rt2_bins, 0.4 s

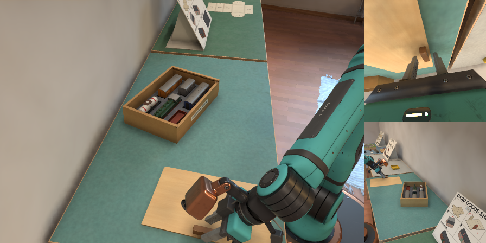R 419 353 31, 60 -4 -80, 6 100 0, 38. Camera 409 764 684, 15 -76 -63, -98 -20 1

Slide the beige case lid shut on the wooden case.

0 131 128 124 128 128 128 166
